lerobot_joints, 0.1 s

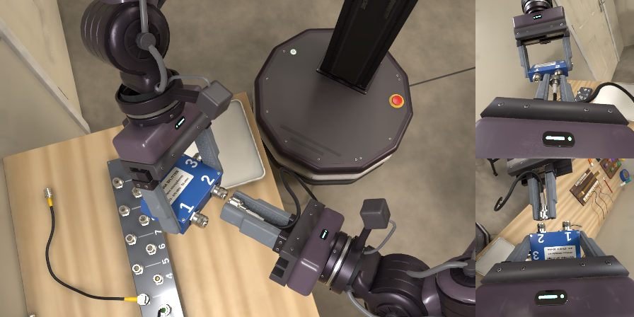R joints 133 33 -127 88 -35 30 -112, 637 -76 330, 38 50 -78, 91 -3 42, 89. L joints 66 20 -36 59 -72 32 173, 626 -22 322, 0 -100 -8, -77 5 -64, 19. Torso joints 694. Camera 725 31 895, -26 -14 -96, -48 88 0
{"right_j1.pos": 132.8, "right_j2.pos": 32.8, "right_j3.pos": -126.7, "right_j4.pos": 88.4, "right_j5.pos": -35.1, "right_j6.pos": 29.9, "right_j7.pos": -112.3, "right_grip.pos": 81, "left_j1.pos": 65.7, "left_j2.pos": 20.3, "left_j3.pos": -35.9, "left_j4.pos": 59.0, "left_j5.pos": -72.1, "left_j6.pos": 31.5, "left_j7.pos": 172.7, "left_grip.pos": 17, "t1.pos": 693.6}

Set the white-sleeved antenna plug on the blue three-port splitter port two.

{"right_j1.pos": 132.9, "right_j2.pos": 32.8, "right_j3.pos": -126.7, "right_j4.pos": 88.4, "right_j5.pos": -35.1, "right_j6.pos": 29.9, "right_j7.pos": -112.3, "right_grip.pos": 64, "left_j1.pos": 64.1, "left_j2.pos": 20.7, "left_j3.pos": -35.0, "left_j4.pos": 61.3, "left_j5.pos": -71.8, "left_j6.pos": 30.6, "left_j7.pos": 173.5, "left_grip.pos": 0, "t1.pos": 693.7}
